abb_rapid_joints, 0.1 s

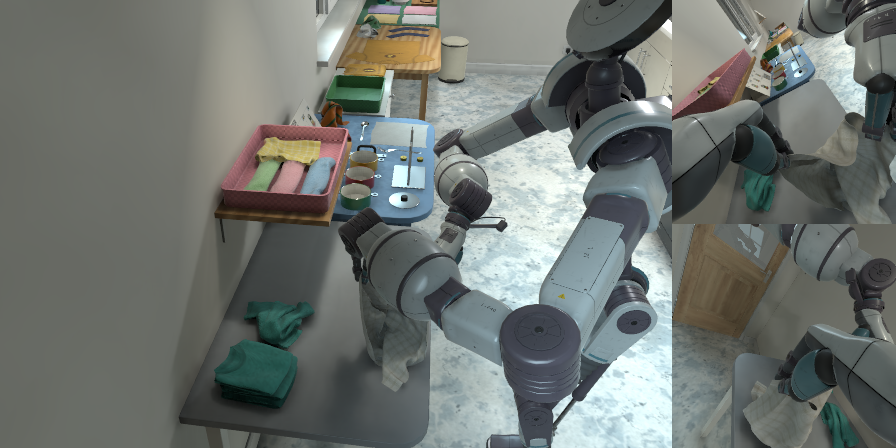R joints 59 32 -82 135 16 -60 40, 386 167 956, 16 26 -95, 46 83 31, 0, tips 18 51 153, 31 63 155, 4 61 154. L joints 73 63 -70 116 96 -54 -35, 561 179 997, 1 -5 -100, -21 98 -5, 0, tips 19 -52 153, 31 -63 155, 4 -62 156. Torso joints 537. Base. Camera 456 1285 1892, 13 -82 -56, -99 -15 -1
T_ROB_R: MoveAbsJ [58.6,31.5,-82.2,135.3,16.4,-59.6,40.2], vmax, fine, tool0;
T_ROB_R: g_MoveTo 0.0;
T_ROB_R: Set_thumb [18.0,50.7,153.0];
T_ROB_R: Set_index [30.6,63.0,155.1];
T_ROB_R: Set_middle [3.9,60.8,154.3];
T_ROB_L: MoveAbsJ [73.2,63.4,-70.3,115.9,95.6,-54.0,-34.5], vmax, fine, tool0;
T_ROB_L: g_MoveTo 0.0;
T_ROB_L: Set_thumb [18.7,-52.3,153.3];
T_ROB_L: Set_index [30.8,-62.6,155.0];
T_ROB_L: Set_middle [3.8,-62.0,155.6];
Set_torso [536.8];
Set_base [0.0,0.0,0.0];

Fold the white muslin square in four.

T_ROB_R: MoveAbsJ [65.3,30.7,-82.0,136.0,27.2,-61.6,37.2], vmax, fine, tool0;
T_ROB_R: Set_thumb [25.3,82.3,139.1];
T_ROB_R: Set_index [28.3,40.3,144.7];
T_ROB_R: Set_middle [6.6,50.0,148.5];
T_ROB_L: MoveAbsJ [75.1,62.2,-69.4,114.6,97.5,-57.1,-35.5], vmax, fine, tool0;
T_ROB_L: Set_thumb [25.4,-85.2,138.4];
T_ROB_L: Set_index [28.1,-40.6,145.1];
T_ROB_L: Set_middle [6.6,-50.3,149.1];
Set_base [-0.1,0.0,0.0];
